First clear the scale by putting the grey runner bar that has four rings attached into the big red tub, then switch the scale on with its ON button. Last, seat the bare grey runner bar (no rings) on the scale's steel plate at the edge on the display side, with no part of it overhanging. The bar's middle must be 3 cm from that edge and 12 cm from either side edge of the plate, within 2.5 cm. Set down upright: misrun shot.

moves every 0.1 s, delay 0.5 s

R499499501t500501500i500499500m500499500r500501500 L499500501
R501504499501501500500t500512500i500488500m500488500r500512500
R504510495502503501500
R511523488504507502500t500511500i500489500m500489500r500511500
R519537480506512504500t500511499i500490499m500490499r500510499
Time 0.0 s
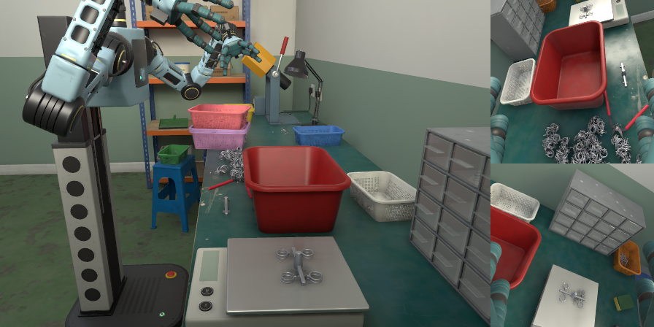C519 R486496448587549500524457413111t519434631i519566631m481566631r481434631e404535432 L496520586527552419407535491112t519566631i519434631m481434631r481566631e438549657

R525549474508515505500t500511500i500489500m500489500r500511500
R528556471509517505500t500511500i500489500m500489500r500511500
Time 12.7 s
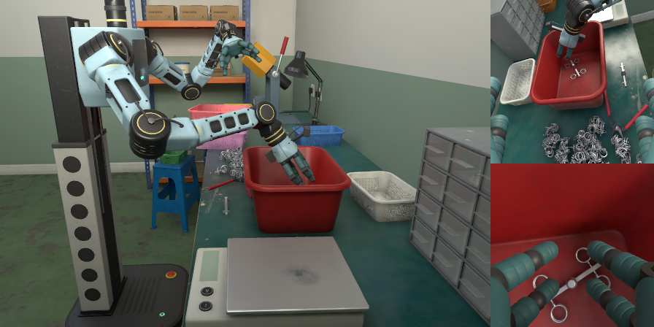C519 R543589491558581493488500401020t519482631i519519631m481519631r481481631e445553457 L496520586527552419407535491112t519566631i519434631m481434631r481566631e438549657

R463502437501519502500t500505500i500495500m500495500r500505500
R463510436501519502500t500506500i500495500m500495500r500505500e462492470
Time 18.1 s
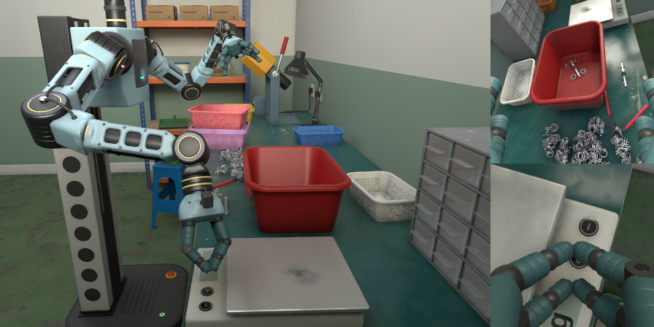C519 R483600401519586453407500463000t519492630i519508631m481508630r481492630e397541436 L496520586527552419407535491112t519566631i519434631m481434631r481566631e438549657

R499500575500480499500t500501500i500500499
R499500575500479499500i500499500
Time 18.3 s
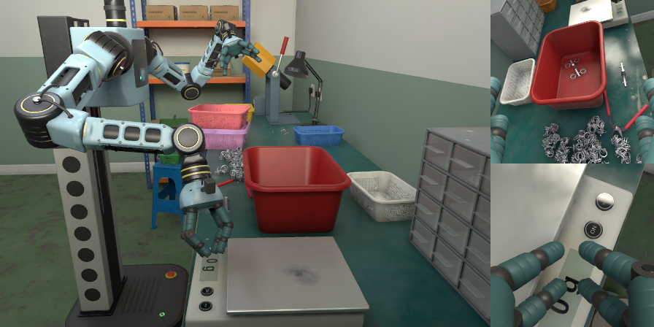C519 R483599412524586455412500453024t519479631i519520632m481519631r481481631e393541436 L496520586527552419407535491112t519566631i519434631m481434631r481566631e438549657

R499499575501479499500i500499500r500501500
R499499574501479500500t500501500i500499500m500499500
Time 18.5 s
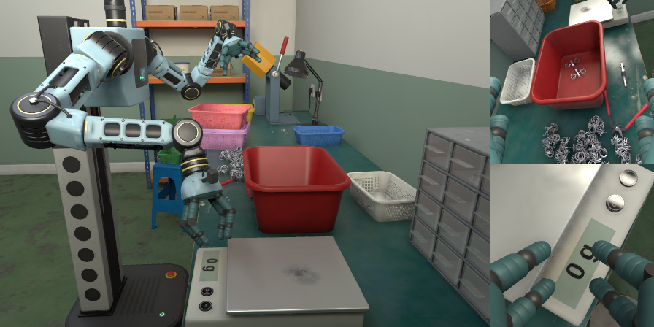C519 R483599424529586458418500443035t519474631i519526632m481525631r481475631e392541437 L496520586527552419407535491112t519566631i519434631m481434631r481566631e438549657

R499500574501479500500
R500500574501479499500e535499495
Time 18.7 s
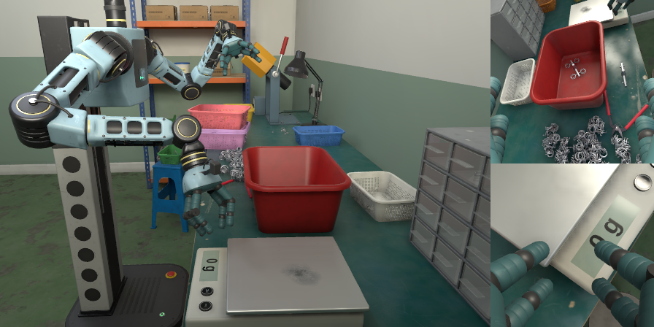C519 R483599435534585461425500434036t519474631i519526631m481525631r481474631e392541437 L496520586527552419407535491112t519566631i519434631m481434631r481566631e438549657

R500500574501479499500e552488491
R499499567501481499500e561478490
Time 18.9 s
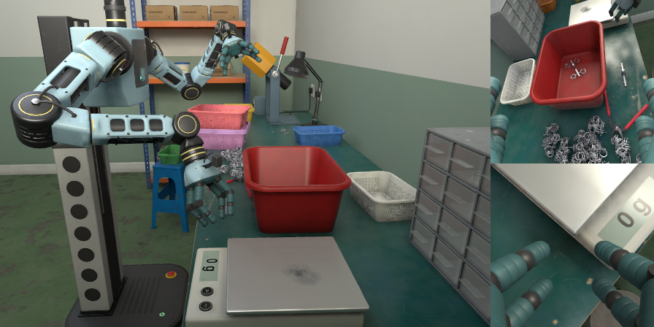C519 R483599447539585464432500426035t519475631i519526631m481525631r481474631e393541436 L496520586527552419407535491112t519566631i519434631m481434631r481566631e438549657

R498500557500484500500e562477493
R497500548500486500500e559478499
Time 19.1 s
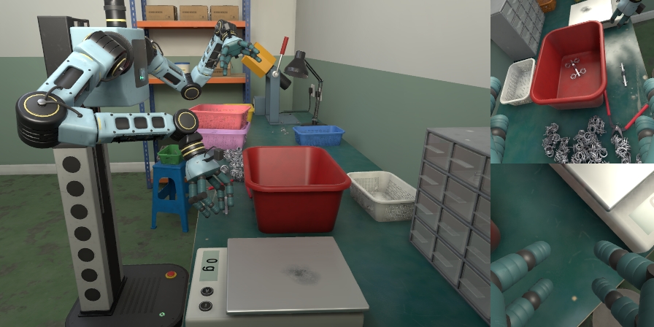C519 R483599459543585469441500419034t519475631i519525631m481525631r481475631e397542436 L496520586527552419407535491112t519566631i519434631m481434631r481566631e438549657

R497500549500486500500e558484506
R498500552500484500500e557490513
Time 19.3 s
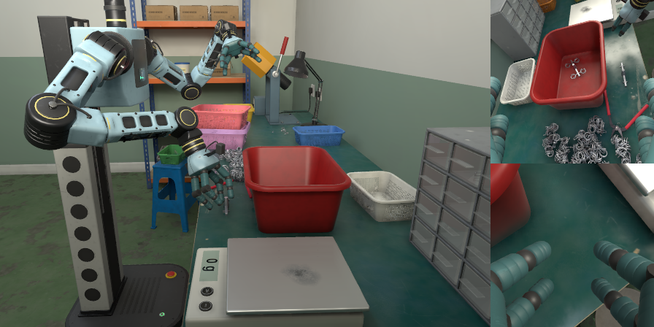C519 R484599471546585474451500413033t519475631i519525631m481525631r481475631e404542435 L496520586527552419407535491112t519566631i519434631m481434631r481566631e438549657

R499499549500485500500e550495517
R499499540499487500500e538499516
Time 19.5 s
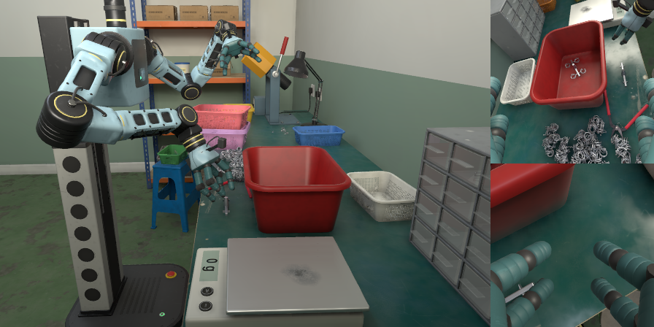C519 R484599483549584479460501408033t519475631i519525631m481525631r481475631e414539434 L496520586527552419407535491112t519566631i519434631m481434631r481566631e438549657

R499499526e525500512
R499500514500495500500
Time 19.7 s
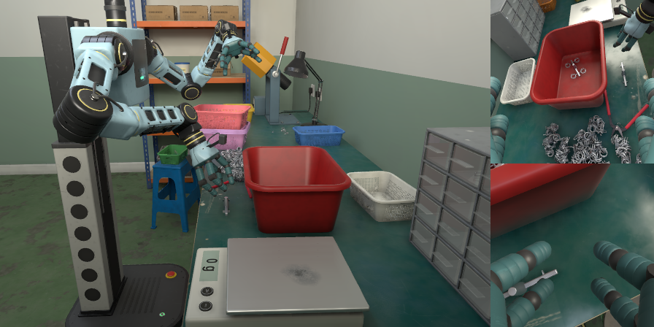C519 R484599491551584483467500405033t519475631i519525631m481525631r481475631e424537435 L496520586527552419407535491112t519566631i519434631m481434631r481566631e438549657

R499500506
hold
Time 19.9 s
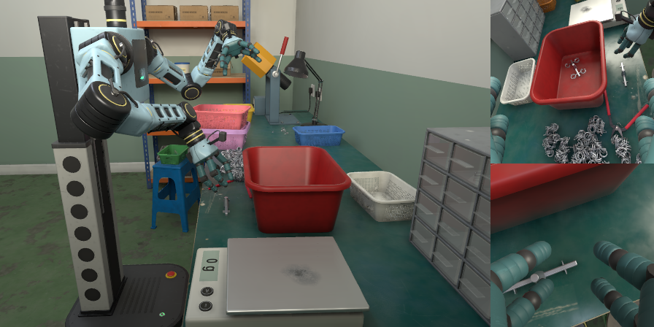C519 R483599500552584487475500403033t519475631i519525631m481525631r481475631e432536438 L496520586527552419407535491112t519566631i519434631m481434631r481566631e438549657

hold
hold
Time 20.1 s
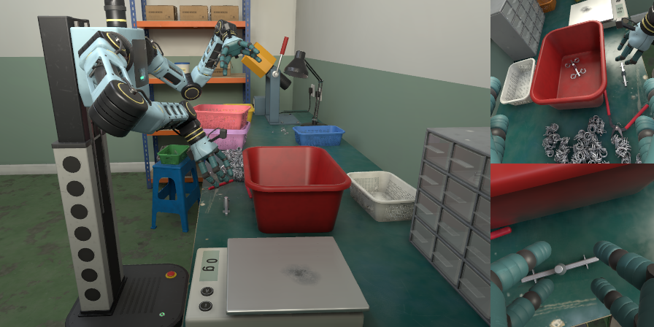C519 R483599506553584490482500402033t519475631i519525631m481525631r481475631e437536440 L496520586527552419407535491112t519566631i519434631m481434631r481566631e438549657

hold
hold
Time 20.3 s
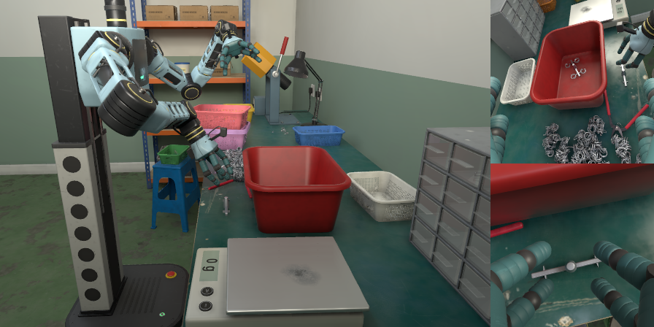C519 R483599509554584491484499401033t519475631i519525631m481525631r481475631e438536441 L496520586527552419407535491112t519566631i519434631m481434631r481566631e438549657

hold
R499500499
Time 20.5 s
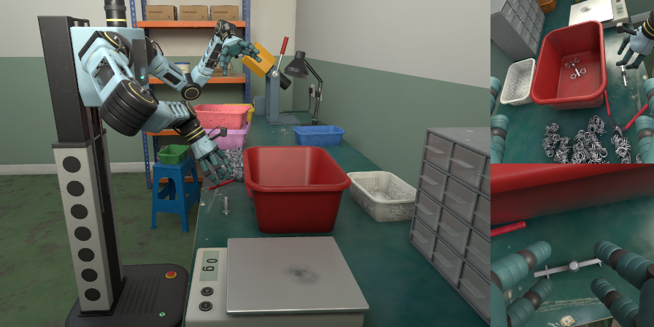C519 R483599509553584492485500401033t519475631i519525631m481525631r481475631e438536441 L496520586527552419407535491112t519566631i519434631m481434631r481566631e438549657

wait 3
R504507499e506497502
R508517499e515492505
R512532499e531482511
R513542498e543475520
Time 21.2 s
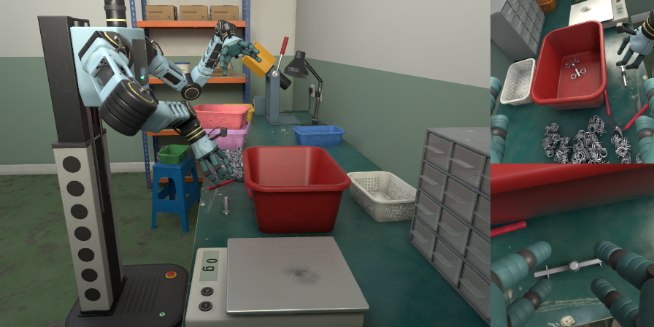C519 R483599509553584492485500401033t519475631i519525631m481525631r481475631e438536440 L496520586527552419407535491112t519566631i519434631m481434631r481566631e438549657

R511540497e545472524
R507531495e537476523
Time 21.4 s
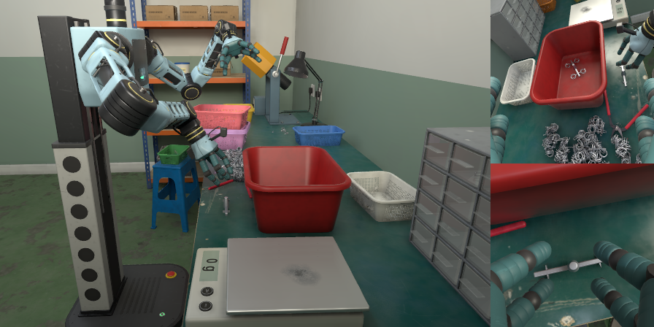C519 R483600509553584492485500401033t519475631i519525631m481525631r481475631e438536441 L496520586527552419407535491112t519566631i519434631m481434631r481566631e438549657

R502517495e524482516
R500508497
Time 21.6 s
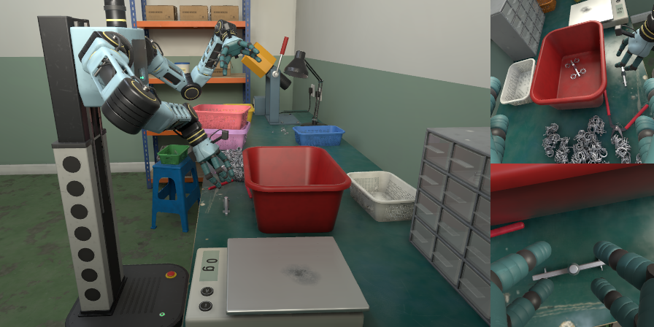C519 R485604509554584492485500401033t519475631i519525631m481525631r481475631e442534442 L496520586527552419407535491112t519566631i519434631m481434631r481566631e438549657

hold
hold
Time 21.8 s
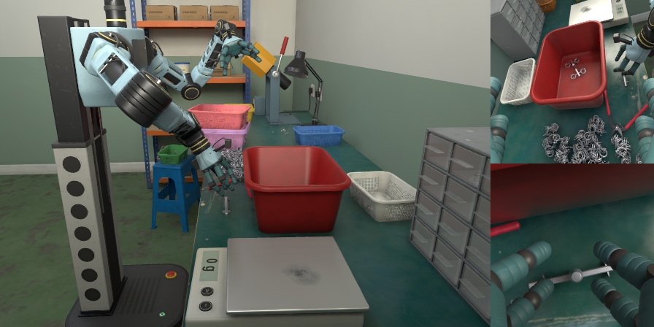C519 R488612509554584492485501401033t519475631i519525631m481525631r481475631e450530446 L496520586527552419407535491112t519566631i519434631m481434631r481566631e438549657

hold
hold
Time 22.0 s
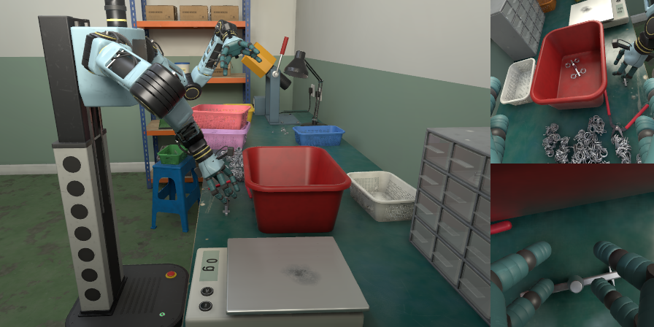C519 R488615508554584492485500401033t519475631i519525631m481525631r481475631e454527449 L496520586527552419407535491112t519566631i519434631m481434631r481566631e438549657

R498500500t500506500i500495500m500494500r500506500
R498501500e504498504
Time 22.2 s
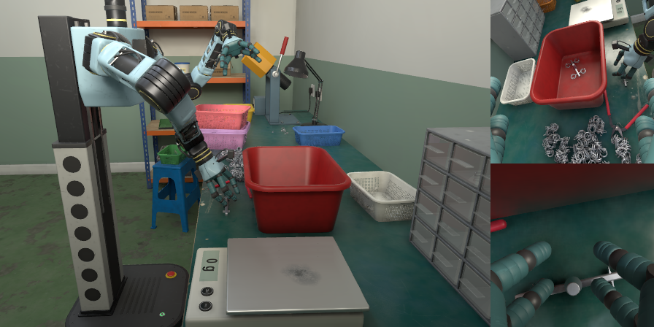C519 R488616508554584492485500401033t519475631i519525631m481525631r481475631e455526450 L496520586527552419407535491112t519566631i519434631m481434631r481566631e438549657

R498501500t500506500i500495500m500494500r500506500
Rt500506500i500495500m500494500r500506500
Rt500506500i500495500m500494500r500506500
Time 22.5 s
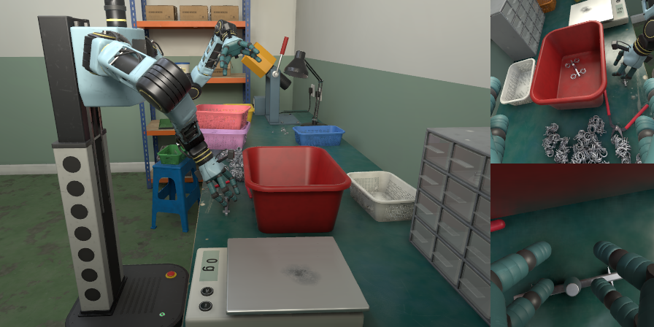C519 R488616508554584492485500401033t519475631i519525631m481525631r481475631e456525450 L496520586527552419407535491112t519566631i519434631m481434631r481566631e438549657

Rt500506500i500495500m500494500r500506500
Rt500506500i500495500m500494500r500506500
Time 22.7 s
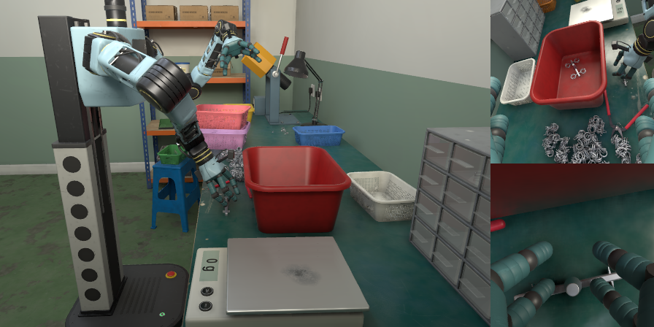C519 R488616508554584492485500401026t519479631i519522631m481521631r481479631e456525450 L496520586527552419407535491112t519566631i519434631m481434631r481566631e438549657

Rt500506500i500495500m500499500r500506500
Rt500506499i500495500r500501499
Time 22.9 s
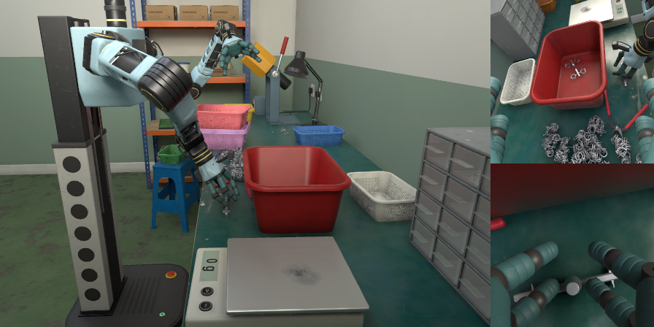C519 R488617508554584492485500401021t519482631i519520631m481518631r481482631e456525451 L496520586527552419407535491112t519566631i519434631m481434631r481566631e438549657

Rt500506500i500495500
Rt500504500i500495500
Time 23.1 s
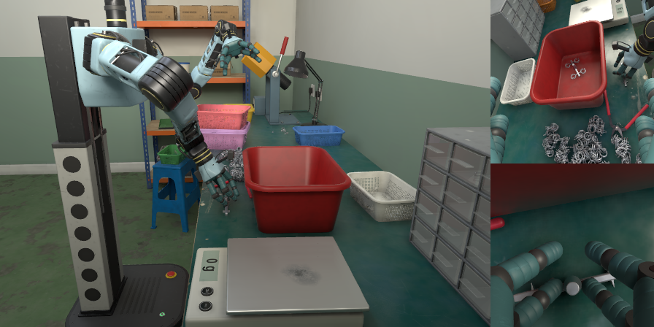C519 R488617508554584492485500401014t519486631i519517631m481515632r481485631e457525451 L496520586527552419407535491112t519566631i519434631m481434631r481566631e438549657

Ri500495500
Ri500495500
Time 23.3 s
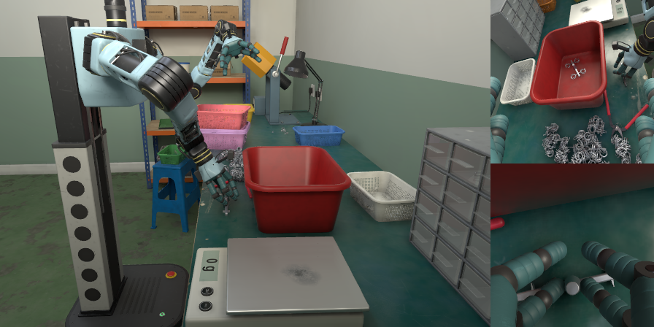C519 R488616508554584492485500401007t519490632i519514631m481514632r481486632e457525451 L496520586527552419407535491112t519566631i519434631m481434631r481566631e438549657

Rt500503499i500497499m500495498r500504499
Rt500505498i500495497m500492497r500506498
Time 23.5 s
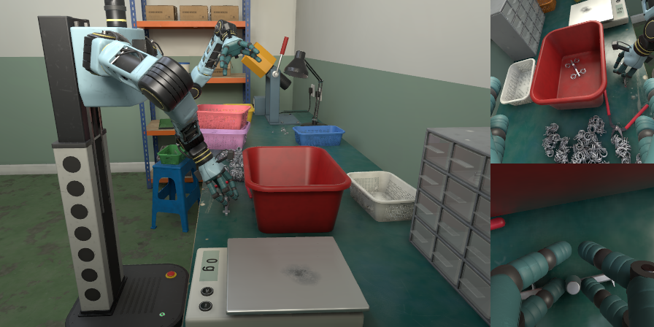C519 R488617508553584492485500401001t519494631i519511631m481515632r481486632e457525451 L496520586527552419407535491112t519566631i519434631m481434631r481566631e438549657

hold
Rt500504498
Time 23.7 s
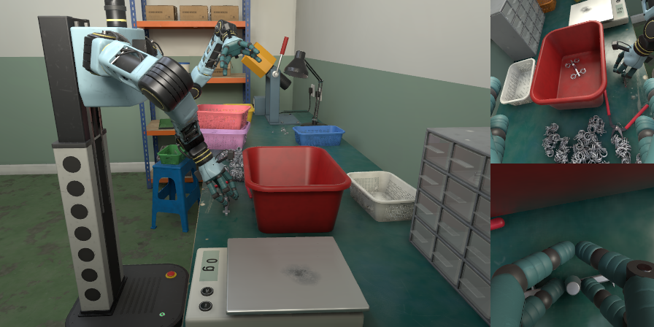C519 R488617508553584492485500401000t519495632i519509632m481515632r481486631e457525451 L496520586527552419407535491112t519566631i519434631m481434631r481566631e438549657

Rm500494498
R499498500
R499496500i500495498
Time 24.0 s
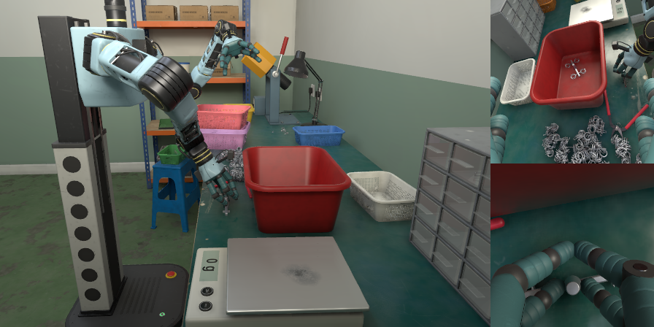C519 R488617508553584492485500401000t519496632i519508632m481514631r481486631e457525451 L496520586527552419407535491112t519566631i519434631m481434631r481566631e438549657

R499489500
R499480500t500502499i500496498
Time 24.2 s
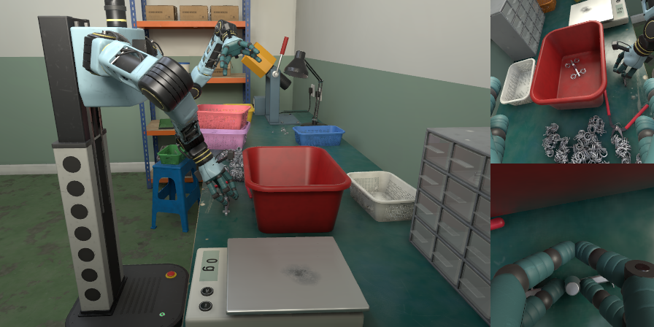C519 R488617508554584492485500401000t519496631i519509631m481514631r481486631e457525451 L496520586527552419407535491112t519566631i519434631m481434631r481566631e438549657

R499464500
R499453500
R499453500
R499462500
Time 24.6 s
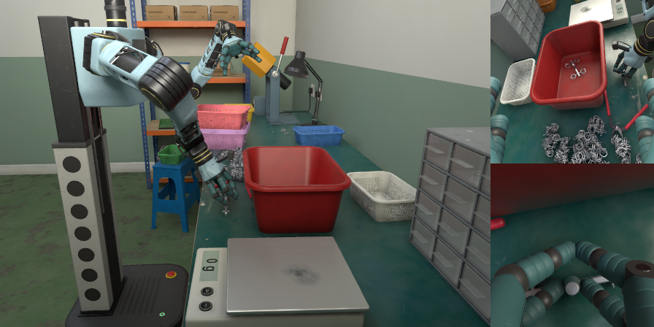C519 R488616508554584492485500401000t519496631i519509631m481514631r481486631e456524450 L496520586527552419407535491112t519566631i519434631m481434631r481566631e438549657

R499476500
hold
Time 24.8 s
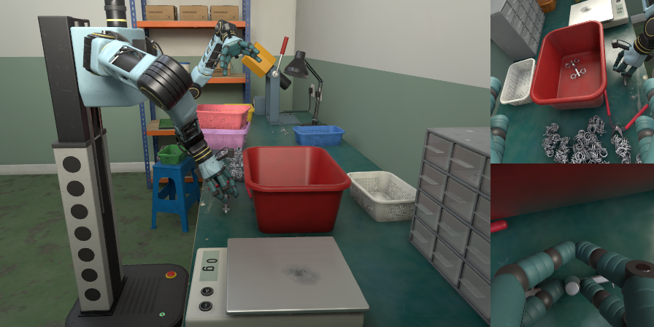C519 R488613508553584492485500401000t519496631i519509631m481514631r481486631e455522449 L496520586527552419407535491112t519566631i519434631m481434631r481566631e438549657

hold
hold
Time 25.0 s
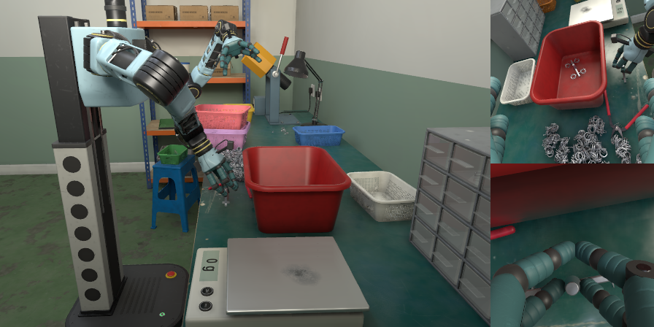C519 R488605508553584492485500401000t519496631i519509631m481514631r481486631e453518446 L496520586527552419407535491112t519566631i519434631m481434631r481566631e438549657

hold
R498498492
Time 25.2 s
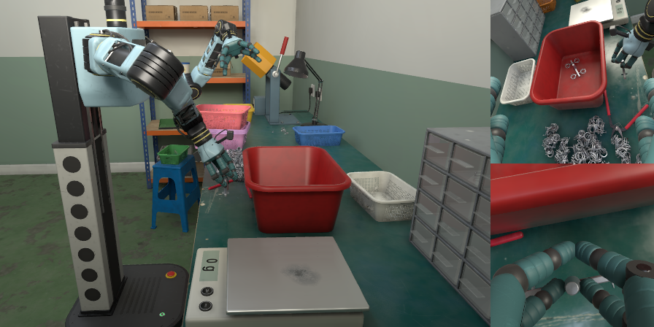C519 R488599508553584492485500401000t519496631i519509631m481514631r481486631e452516445 L496520586527552419407535491112t519566631i519434631m481434631r481566631e438549657

R497497481
R495494462500501500500e453500468
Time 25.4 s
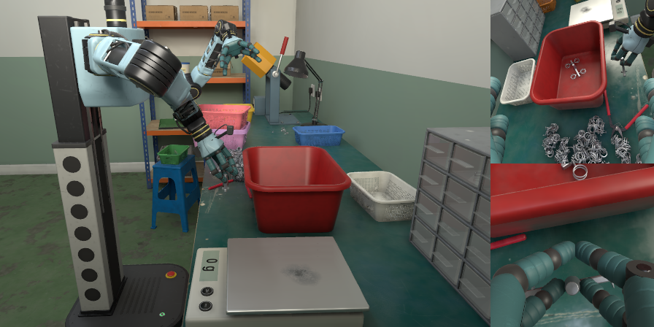C519 R488597508553584492485500401000t519496631i519509631m481514631r481486631e452516444 L496520586527552419407535491112t519566631i519434631m481434631r481566631e438549657

R494492445e429501460
R495491433e412500461
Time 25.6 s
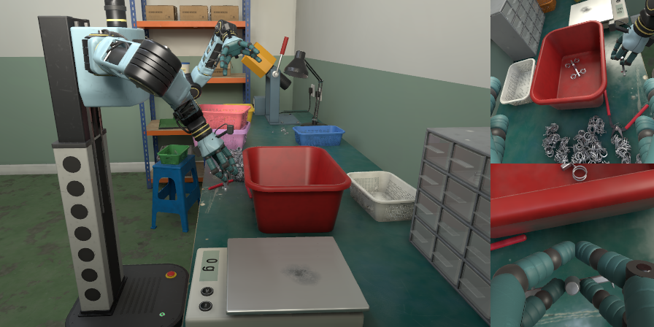C519 R488597508554584492485500401000t519496631i519509631m481514631r481486631e452516444 L496520586527552419407535491112t519566631i519434631m481434631r481566631e438549657

R497491427500501499500
R500491425i500497498
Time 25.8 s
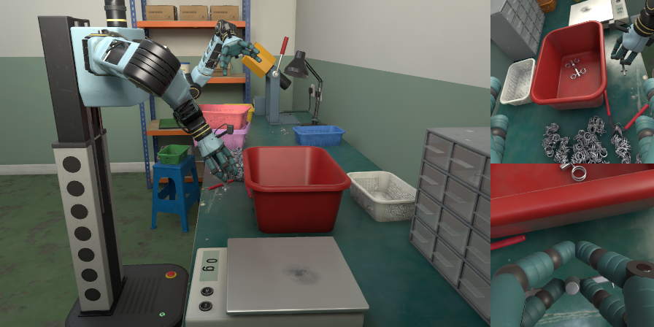C519 R488597506553584492485500401000t519496631i519509631m481514631r481486631e450516443 L496520587527552419407535491112t519566631i519434631m481434631r481566631e438549657

R503492424499501498500
R505494424
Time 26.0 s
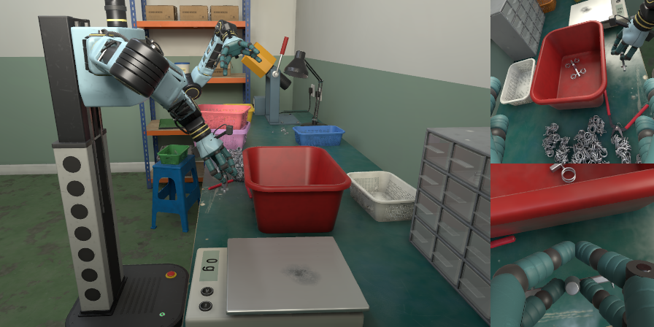C519 R487596498553584492484500401000t519496631i519509631m481514631r481486631e440516436 L496520587527552419407534491112t519566631i519434631m481434631r481566631e438549657

R508495424499501499500t500501499
R510496425499502499500
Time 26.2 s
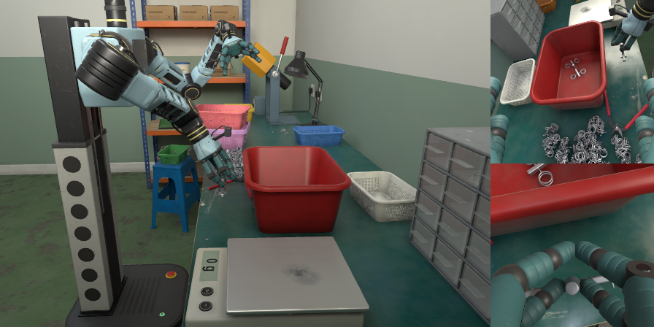C519 R487594487553584492484501401000t519496631i519509631m481513631r481486631e425516430 L496520586527552419407535491112t519566631i519434631m481434631r481566631e438549657

R512496426e477497503
R514497426t500502499
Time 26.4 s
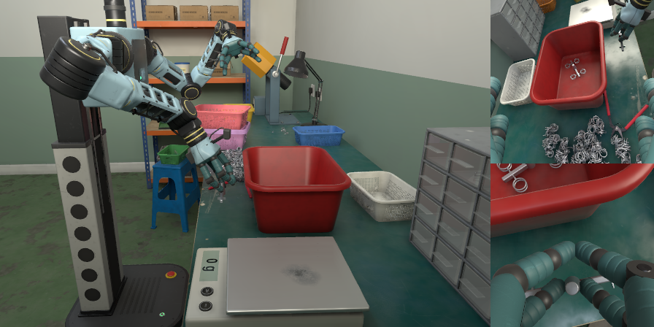C519 R488593475553584492484501401000t519496631i519509630m481513631r481486631e412514428 L496520586527552419407535491112t519566631i519434631m481434631r481566631e438549657

R515497426
R515497426499501499500
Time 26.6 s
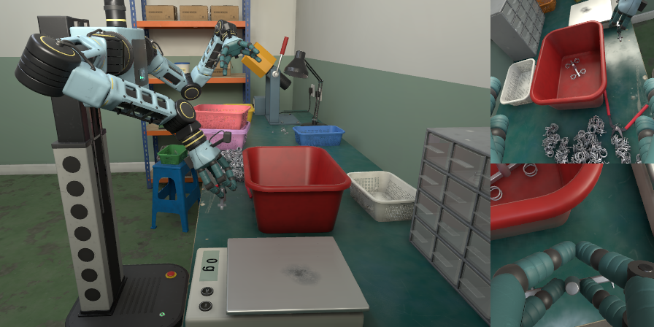C519 R489593462554584491484500401000t519496631i519509630m481513631r481486631e403513428 L496520586527552419407535491112t519566631i519434631m481434631r481566631e438549657

R515498426499502498500i500496499
R515499427
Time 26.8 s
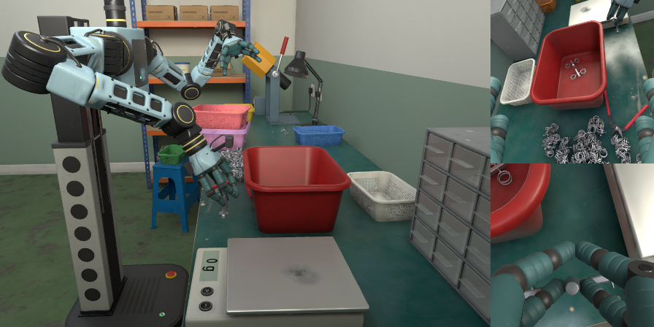C519 R491592450554584491483500402000t519496631i519509630m481513631r481486631e399512428 L496520586527552419407535491112t519566631i519434631m481434631r481566631e438549657

R515503430
R512510442
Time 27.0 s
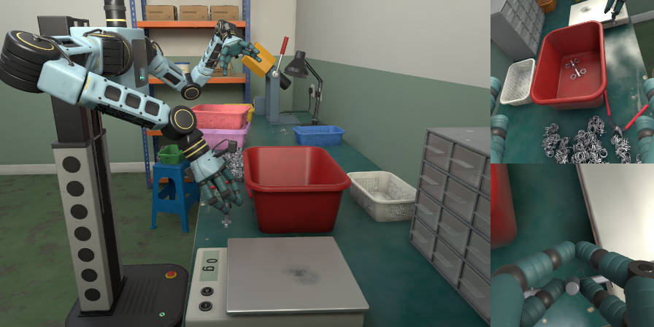C519 R494592438554584491482500402000t519496631i519509630m481513631r481486631e397512428 L496520586527552419407535491112t519566631i519434631m481434631r481566631e438549657

R509517458
R505520476
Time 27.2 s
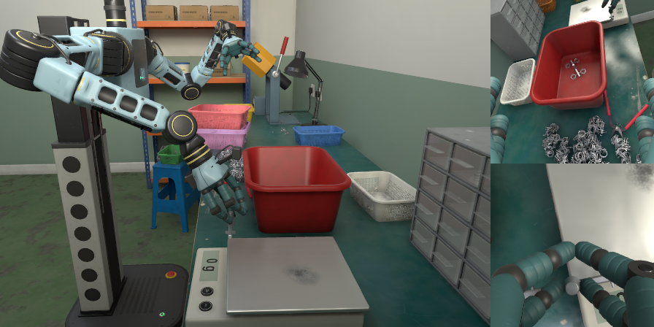C519 R496592426554583490482500402000t519496630i519509630m481513631r481486631e398511428 L496520586527552419407535491112t519566631i519434631m481434631r481566631e438549657

R502518489i500497499
R499513497t500496500i500501500m500498499r500502499
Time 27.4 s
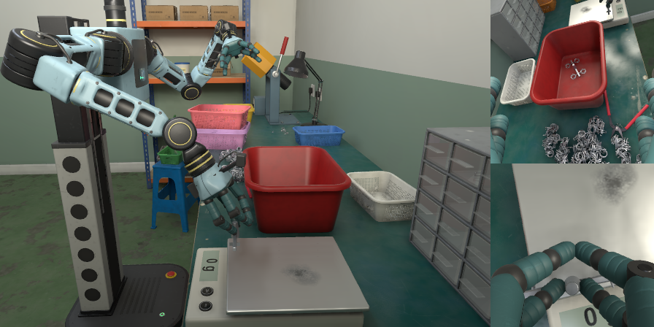C519 R499593415555583490481501402000t519496631i519509630m481513631r481486631e401511428 L496520586527552419407535491112t519566631i519434631m481434631r481566631e438549657

R499507500t500486501i500510501m500505500r500495500
Rt500481501i500516501m500510500r500490500
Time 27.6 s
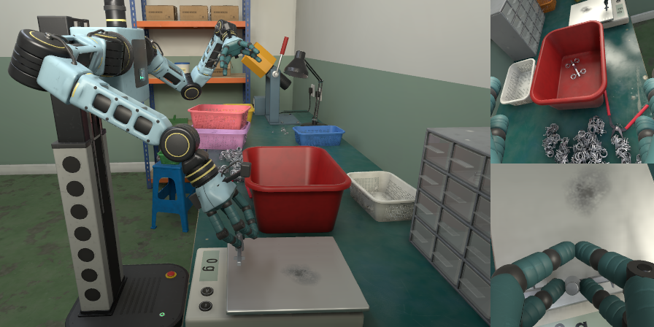C519 R501595406555583490481501402000t519496631i519509630m481513631r481486631e406512428 L496520586527552419407535491112t519566631i519434631m481434631r481566631e438549657

Rt500484500m500510500r500490500
Ri500509500r500493500
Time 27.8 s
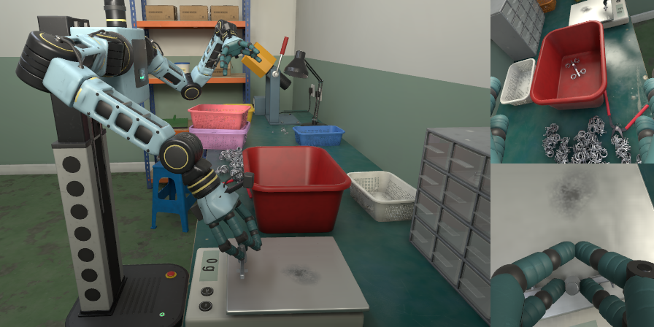C519 R502599404555583489481500402000t519496631i519509630m481513631r481486631e408512428 L496520586527552419407535491112t519566631i519434631m481434631r481566631e438549657

hold
Rr500499500
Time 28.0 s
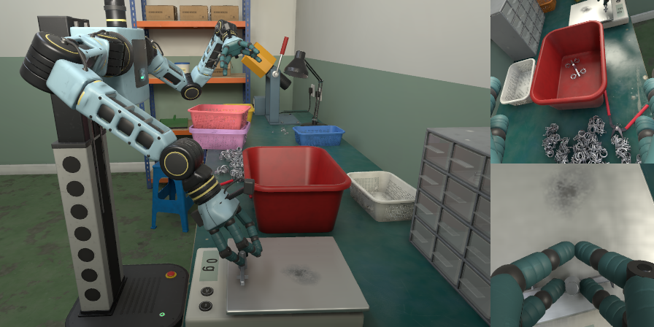C519 R502600403555583489481500402003t519491631i519511631m481514631r481485631e409513428 L496520586527552419407535491112t519566631i519434631m481434631r481566631e438549657

Ri500499500
Ri500499500
